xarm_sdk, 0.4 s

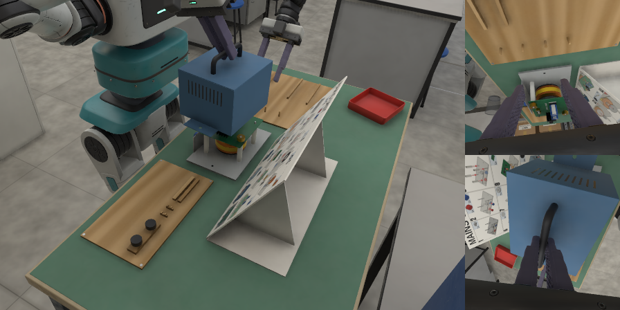R 385 -96 314, 26 39 -88, -96 6 -26, 11. L 368 188 127, 2 -64 -77, 100 3 0, 60. Base. Camera 770 -787 686, -35 68 -65, 87 50 5
right.set_servo_cartesian([385.0, -95.7, 314.3, -163.7, 23.0, -86.8])
right.set_gripper_position(75)
left.set_servo_cartesian([368.3, 188.0, 127.0, -180.0, 40.0, 91.8])
left.set_gripper_position(398)
base.move(0.0, 0.0, 0.0)

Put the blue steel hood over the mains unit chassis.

right.set_servo_cartesian([375.6, -45.0, 277.3, -163.2, 23.3, -82.2])
right.set_gripper_position(2)
left.set_servo_cartesian([367.9, 188.3, 127.2, -180.0, 40.1, 91.8])
base.move(-0.1, 0.0, 0.0)
